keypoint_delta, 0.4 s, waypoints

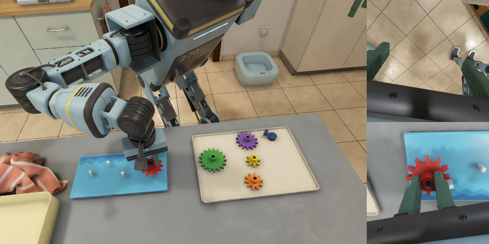R -116 590 353, 2 100 0, -96 2 -28, 21. L 690 409 939, 0 100 0, -76 0 -65, 110. Base. Camera 673, -2 75 66, 100 3 0

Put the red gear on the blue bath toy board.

R497508503480500495520499507 L500500500 B500500500
